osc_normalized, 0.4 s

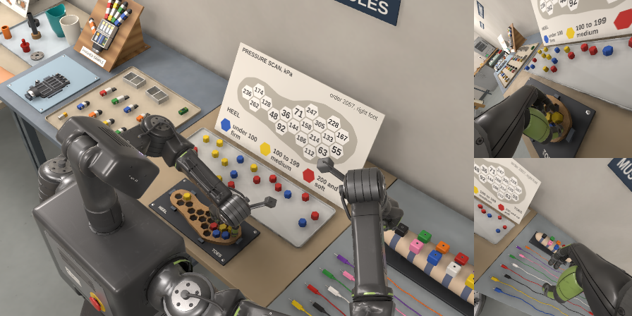R 423 -333 359, -18 3 -98, 98 -2 -18, 38, tips 15 21 124, 24 73 125, 6 73 125, -10 40 66, -21 39 59. L 407 72 38, -1 0 -100, -48 -88 0, 21, tips 15 -22 125, 15 -71 126, 6 -44 70, -10 -41 62, -22 -40 56. Base. Camera -285 -708 1373, 48 51 -71, 70 -71 -4

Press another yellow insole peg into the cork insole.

[0.000, 0.000, 0.000, 0.000, 0.000, 0.000, 0.22, 0.000, 0.000, 0.000, 0.000, 0.000, 0.000, 0.000, 0.000, 0.000, 0.000, 0.000, 0.000, 0.000, 0.000, 0.000, 0.000, 0.001, 0.028, 0.000, 0.000, 0.000, 0.60, -0.001, -0.008, 0.000, 0.003, 0.008, -0.001, 0.001, 0.002, 0.014, 0.001, 0.001, 0.012, -0.002, -0.001, 0.008, 0.000, 0.000, 0.000]
